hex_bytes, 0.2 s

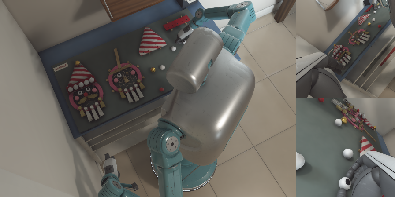R 179 1549 1026, 0 100 0, -95 0 -32, 15, tips 17 26 106, 17 68 107, 6 44 74. L -168 1273 214, 0 100 0, 29 0 -96, 96, tips 15 12 123, 21 -106 124, 4 -106 125. Base. Camera 1553, -2 92 39, 100 2 0

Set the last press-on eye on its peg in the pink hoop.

800800800800800800E1580D8098018127E380C800800800800800800800800800000800800800800800800800800800800800800
